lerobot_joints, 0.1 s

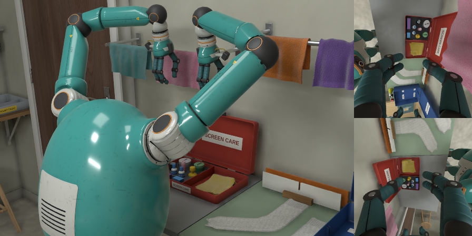R joints 137 63 -80 104 122 -97 -107, 373 -108 474, 20 0 -98, -98 -1 -20, 40, tips 0 -29 145, 12 28 147, -12 28 147. L joints 152 63 -101 103 -50 87 65, 379 106 478, 20 0 -98, 98 0 20, 40, tips 0 29 146, 12 -28 147, -12 -28 147. Torso joints 477. Base. Camera -816 -1030 846, 70 65 -31, 67 -74 -4
{"right_j1.pos": 136.8, "right_j2.pos": 63.2, "right_j3.pos": -79.5, "right_j4.pos": 104.5, "right_j5.pos": 122.2, "right_j6.pos": -97.4, "right_j7.pos": -107.1, "right_grip.pos": 31, "right_thumb_x.pos": 0.0, "right_thumb_y.pos": -29.1, "right_thumb_z.pos": 145.3, "right_index_x.pos": 11.5, "right_index_y.pos": 27.6, "right_index_z.pos": 146.8, "right_middle_x.pos": -11.5, "right_middle_y.pos": 27.9, "right_middle_z.pos": 146.8, "left_j1.pos": 152.1, "left_j2.pos": 62.5, "left_j3.pos": -100.9, "left_j4.pos": 103.0, "left_j5.pos": -50.4, "left_j6.pos": 87.4, "left_j7.pos": 64.8, "left_grip.pos": 32, "left_thumb_x.pos": 0.0, "left_thumb_y.pos": 29.2, "left_thumb_z.pos": 145.6, "left_index_x.pos": 11.5, "left_index_y.pos": -28.0, "left_index_z.pos": 146.9, "left_middle_x.pos": -11.5, "left_middle_y.pos": -27.8, "left_middle_z.pos": 146.7, "t1.pos": 477.2, "forward.pos": 0.0, "left.pos": 0.0, "turn_left.pos": 0.0}

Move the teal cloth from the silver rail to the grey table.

{"right_j1.pos": 138.8, "right_j2.pos": 60.7, "right_j3.pos": -77.8, "right_j4.pos": 96.1, "right_j5.pos": 122.5, "right_j6.pos": -102.9, "right_j7.pos": -110.5, "right_grip.pos": 32, "right_thumb_x.pos": 0.0, "right_thumb_y.pos": -28.7, "right_thumb_z.pos": 145.2, "right_index_x.pos": 11.5, "right_index_y.pos": 28.0, "right_index_z.pos": 146.9, "right_middle_x.pos": -11.5, "right_middle_y.pos": 27.6, "right_middle_z.pos": 146.8, "left_j1.pos": 153.6, "left_j2.pos": 60.5, "left_j3.pos": -100.0, "left_j4.pos": 94.8, "left_j5.pos": -49.1, "left_j6.pos": 92.5, "left_j7.pos": 61.0, "left_grip.pos": 31, "left_thumb_x.pos": 0.0, "left_thumb_y.pos": 29.3, "left_thumb_z.pos": 145.6, "left_index_x.pos": 11.5, "left_index_y.pos": -27.2, "left_index_z.pos": 146.9, "left_middle_x.pos": -11.5, "left_middle_y.pos": -27.0, "left_middle_z.pos": 146.6, "t1.pos": 481.2, "forward.pos": 0.0, "left.pos": 0.2, "turn_left.pos": 0.0}
